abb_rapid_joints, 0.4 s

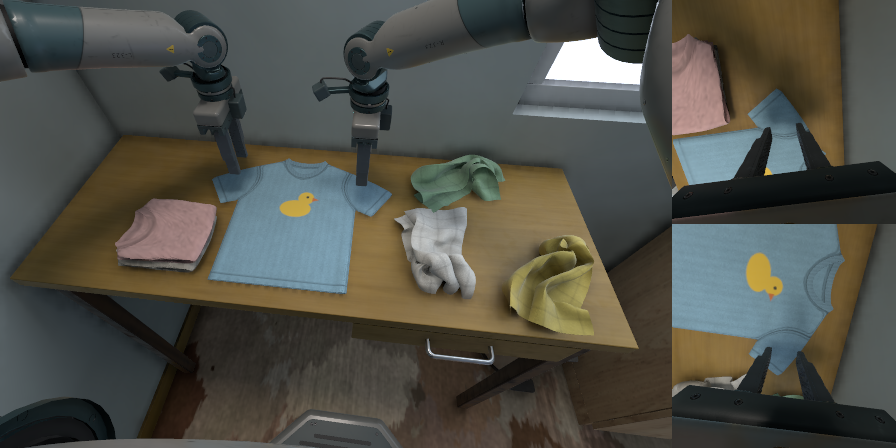R joints 107 2 -128 77 -62 61 -29, 662 16 905, 0 -1 -100, 100 0 0, 45. L joints 100 43 -112 90 -83 74 -44, 661 299 907, 0 0 -100, 100 1 0, 45. Torso joints 697. Base. Head 7 53. Camera 131 11 1413, 60 7 -80, 12 -99 0
T_ROB_R: MoveAbsJ [107.0,2.5,-127.5,76.9,-61.9,60.9,-29.1], vmax, fine, tool0;
T_ROB_R: g_MoveTo 45.3;
T_ROB_L: MoveAbsJ [99.8,42.5,-112.5,90.4,-82.8,74.1,-43.8], vmax, fine, tool0;
T_ROB_L: g_MoveTo 45.0;
Set_torso [696.8];
Set_base [0.0,0.0,0.0];
Set_head [7.0,52.7];

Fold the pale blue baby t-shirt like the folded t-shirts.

T_ROB_R: MoveAbsJ [101.9,2.3,-126.0,74.8,-67.0,60.5,-27.8], vmax, fine, tool0;
T_ROB_L: MoveAbsJ [96.1,41.9,-113.2,88.9,-85.2,70.5,-44.1], vmax, fine, tool0;
Set_base [0.1,0.1,0.0];
Set_head [6.9,52.6];
